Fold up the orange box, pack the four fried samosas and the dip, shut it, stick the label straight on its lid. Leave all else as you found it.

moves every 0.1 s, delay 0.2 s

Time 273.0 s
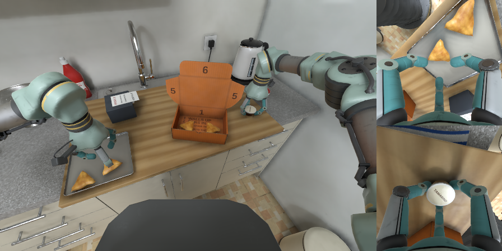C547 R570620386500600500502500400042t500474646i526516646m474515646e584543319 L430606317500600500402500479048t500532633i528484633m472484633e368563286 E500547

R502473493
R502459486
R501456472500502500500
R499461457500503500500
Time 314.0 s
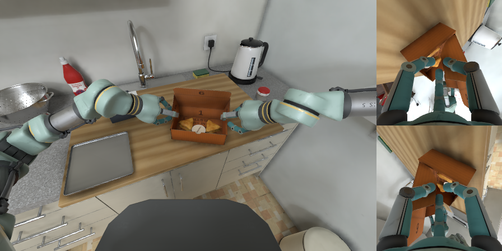C547 R534596348458571557447532422019t500482647i515509646m485509646e621534290 L481597356559565547483453587020t500518647i515491647m485491646e385579300 E500547

L503485506492498500500
L502490503493498500500
Lt500499499
hold
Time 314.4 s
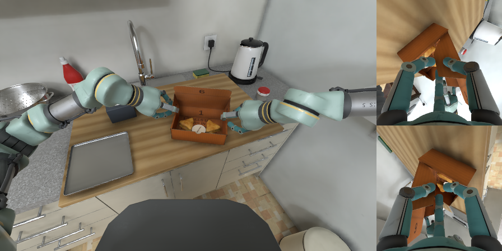C547 R534596348458571557447532422019t500482647i515509646m485509646e621534290 L482592359558568544488454588020t500518647i515491647m485491646e387574304 E500547

hold
hold
R500499499502496497500t500501499 L500499499499500499500t500496500i496503500m504502500
R499500499504493495500 L500499499498499499500
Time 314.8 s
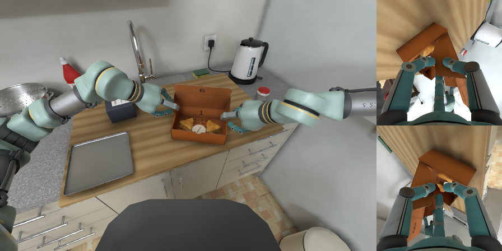C547 R534596348458571557447532422020t500482647i515509646m485509646e622534290 L482591359558570542487457589019t500517646i515491647m485491646e388573305 E500547

R499500498506491493500 L501499499496497498500t500496500i495503500m504502500
R499500498506491493500 L501499499494495498500t500495500i495503500m504503500
R499500498504494495500 L502498500492493497500t500495500i495503500m504503500
R499499499502497497500 L502498500491493496500t500495500i495503500m500501500
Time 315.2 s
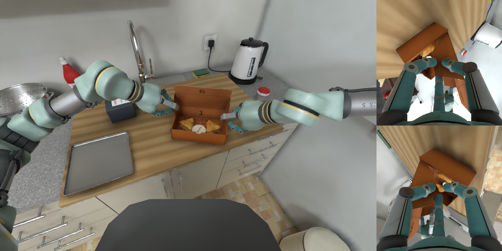C547 R534596348458571557454537420019t500483646i515509646m485509646e621534290 L482591359558570542485459590012t500515647i512493647m488492646e389573305 E500547

L502498500493495497500t500494499i494503499
R500499499t500500501 Lt500494499
Lt500494499
Lt500496498i495503497m507504497
